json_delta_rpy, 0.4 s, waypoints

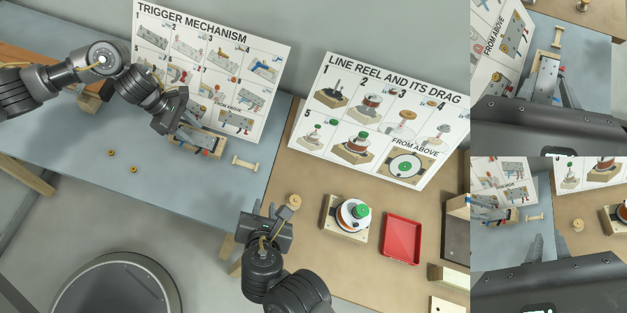R 539 -221 145, 69 32 -65, 42 -91 0, 24. L 605 56 77, 24 -61 -75, -93 -36 0, 45. Base. Camera 309 -231 843, 37 18 -91, 61 -79 9

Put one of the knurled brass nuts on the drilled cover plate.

{"right": {"position": {"x": -0.4, "y": -0.1, "z": 0.2}}, "left": {"position": {"x": -35.6, "y": 29.6, "z": 22.5}, "rotation": {"roll": 11.8, "pitch": 5.0, "yaw": 25.5}, "grip": 0.28}, "base": {"forward": 0.1, "left": 0.0, "turn_left": 0.0}}
